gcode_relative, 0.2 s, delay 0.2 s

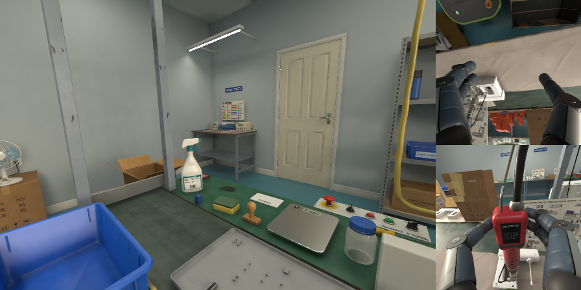R 451 98 1098, 99 11 -11, 11 -99 1, 46, tips 0 -29 144, 12 34 147, -12 33 146. L 267 281 924, 25 -7 -97, 28 96 0, 107, tips 0 63 145, 12 -62 147, -12 -61 147. Base. Camera 1039 -882 1139, -71 -69 -18, -69 72 -3

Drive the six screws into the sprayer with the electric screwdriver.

T1 G91 G1 X-4.6 Y1.0 Z-3.4 A0.1 B-0.2 C0.0 S31.1
T2 G91 G1 X0.0 Y0.0 Z0.0 A0.0 B0.0 C0.0 S106.9
